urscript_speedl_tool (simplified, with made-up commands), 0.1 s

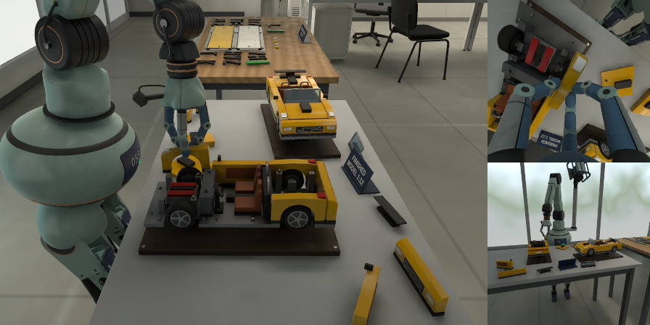R -120 398 774, 0 100 -9, 0 9 100, 15, tips 0 -22 147, 9 8 143, -8 9 144. Base. Camera 550, 0 49 87, 100 0 0

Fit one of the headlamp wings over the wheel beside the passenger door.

speedl(in_tool([0.001, -0.003, 0.007, 0.00, 0.00, 0.00]), a=5)
rq_move(255)
set_thumb([0.000, 0.000, 0.000])
set_index([0.000, 0.000, 0.000])
set_middle([0.000, 0.000, 0.000])
set_base([0.000, 0.000, 0.00])
